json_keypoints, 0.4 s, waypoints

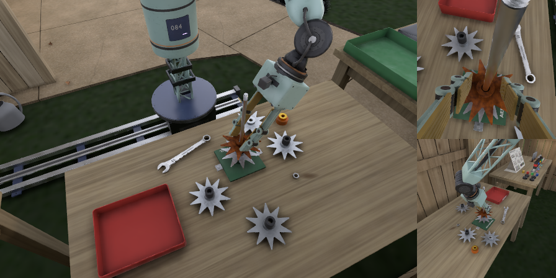R 950 -61 131, 1 -53 -85, -100 -2 0, 58. Camera 1362 -327 741, -58 21 -79, 39 92 -4
{"arm": {"points": [948.2, 2.4, 233.0, 988.7, -60.2, 131.2, 910.3, -61.8, 131.2]}}

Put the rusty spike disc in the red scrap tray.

{"arm": {"points": [948.3, 2.6, 232.7, 971.8, -60.5, 130.9, 927.4, -61.5, 130.9]}}
